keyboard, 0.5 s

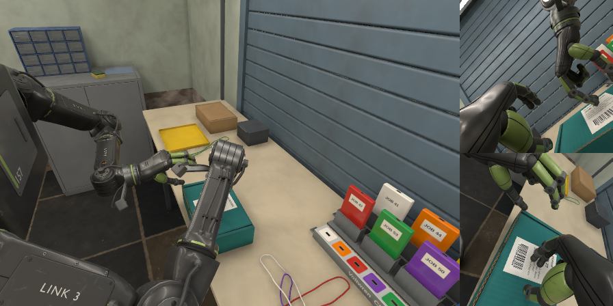R -31 492 491, 3 99 -14, -21 14 97, 39, tips 15 21 125, 24 76 127, 7 73 126, -10 40 66, -21 39 59. L -123 459 587, 74 56 38, -55 82 -14, 60, tips 15 -10 125, 24 -85 126, 7 -85 126, -10 -40 66, -22 -39 59. Base. Camera 592, 1 55 84, 100 -2 0

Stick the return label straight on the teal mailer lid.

R> a40 f11 s11 x1 L> a13 r18 w64 k5 e2 l1 z23
